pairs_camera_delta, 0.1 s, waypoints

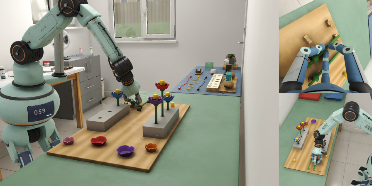R -19 42 1352, 23 64 73, 94 -33 -1, 11, tips 0 -11 147, 15 8 146, -10 7 147. Base. Camera 406, -3 -97 -25

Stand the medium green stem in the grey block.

position x=+0 y=-11 z=-3 rotation rx=-0.6 ry=+0.3 rz=+0.3 grip=-11 thumb thumb_x=+0 thumb_y=+3 thumb_z=-1 index index_x=-2 index_y=-1 index_z=-1 middle middle_x=+4 middle_y=-5 middle_z=-3 | base forward=+0 left=+0 turn_left=+0.0
